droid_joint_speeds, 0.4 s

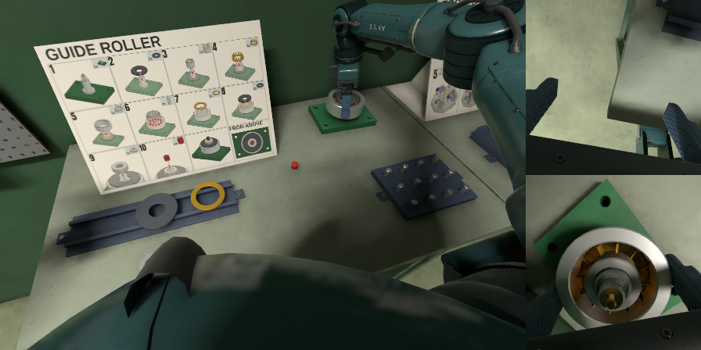R joints 94 33 -118 40 -77 82 -55, 594 -416 56, -10 -17 -98, -87 50 0, 99. L joints 104 91 -97 133 -85 96 -138, 300 352 145, 0 0 -100, 0 -100 0, 110. Torso joints 395. Base. Head -17 52. Camera 103 -23 466, 59 -18 -78, -29 -96 0

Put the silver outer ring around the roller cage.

[-0.03, 0.00, 0.00, -0.01, 0.00, -0.03, 0.02, 0.00, 0.00, -0.01, 0.00, -0.01, 0.00, 0.00, 0.01, 0.00, -0.001, 0.000, 0.000, 0.000, 0.00, 0.00]
